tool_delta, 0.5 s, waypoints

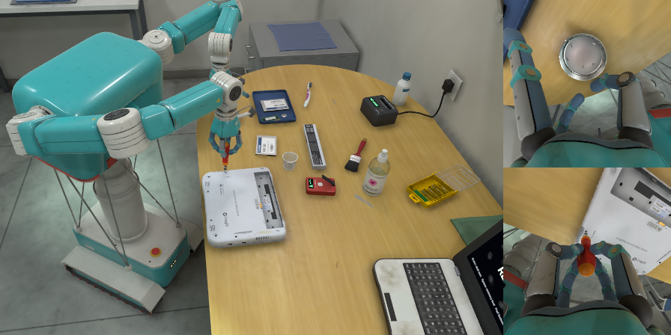R -53 796 895, -2 100 -1, -21 -1 -98, 17, tips 0 -16 122, 14 0 122, 0 15 122, -16 0 122. L -83 837 1212, 0 100 0, 16 0 -99, 17, tips 0 15 111, 93 0 111, 0 -15 112, -96 0 108. Base. Camera 1674, 2 69 72, 100 -3 0

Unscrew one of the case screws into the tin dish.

R501499505499502440485t500528479i463507468m505459460r537508470 L500500500500500500499i503500497m500500500r500500500 B500500500
